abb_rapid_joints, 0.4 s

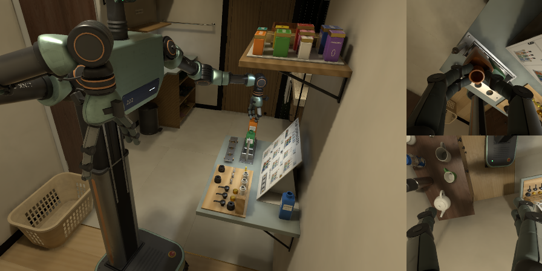R joints 27 100 126 -67 106 127, 331 -394 551, 0 0 -100, 0 100 0, 126, tips 0 -75 146, 12 74 147, -12 74 147. L joints 18 54 57 49 -88 110, 423 663 189, -3 3 -100, 72 -69 -4, 16, tips 0 23 145, 12 -10 146, -12 -11 145. Torso joints 897. Base. Camera 701 -751 882, -34 79 -51, 91 41 3
T_ROB_R: MoveAbsJ [26.6,99.5,126.0,-66.5,106.0,127.1], vmax, fine, tool0;
T_ROB_R: g_MoveTo 126.1;
T_ROB_R: Set_thumb [0.0,-74.9,145.6];
T_ROB_R: Set_index [11.5,73.6,146.7];
T_ROB_R: Set_middle [-11.5,73.6,146.7];
T_ROB_L: MoveAbsJ [17.7,54.3,57.2,48.8,-88.0,110.0], vmax, fine, tool0;
T_ROB_L: g_MoveTo 16.5;
T_ROB_L: Set_thumb [0.0,23.4,144.6];
T_ROB_L: Set_index [11.5,-9.5,146.4];
T_ROB_L: Set_middle [-11.5,-10.7,144.6];
Set_torso [897.2];
Set_base [0.0,0.0,0.0];

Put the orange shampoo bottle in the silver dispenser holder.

T_ROB_R: MoveAbsJ [26.9,99.0,126.0,-66.7,106.4,127.3], vmax, fine, tool0;
T_ROB_L: MoveAbsJ [19.2,52.0,51.5,46.9,-84.8,106.6], vmax, fine, tool0;
T_ROB_L: g_MoveTo 1.0;
T_ROB_L: Set_thumb [0.0,4.0,137.3];
T_ROB_L: Set_index [11.5,10.5,136.4];
T_ROB_L: Set_middle [-11.5,-0.4,140.3];
Set_base [0.0,-0.1,0.0];
